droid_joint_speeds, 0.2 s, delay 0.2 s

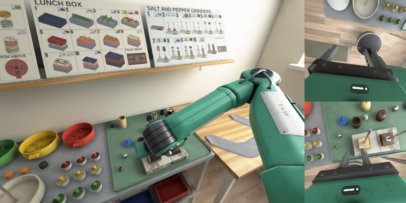R joints 108 42 -107 140 -115 82 102, 457 -142 137, 50 -1 -87, 0 -100 1, 36. L joints 138 80 -97 128 123 -116 55, 335 383 335, 0 0 -100, 0 -100 0, 110. Torso joints 602. Base. Head -22 30. Camera 138 -33 568, 80 -32 -50, -37 -93 0

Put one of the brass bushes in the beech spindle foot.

[-0.33, -0.55, -0.10, -0.55, -0.26, -0.08, 0.13, 0.67, 0.00, 0.01, 0.00, 0.01, -0.01, 0.01, 0.00, 0.00, 0.006, 0.000, 0.000, 0.00, 0.00, 0.00]
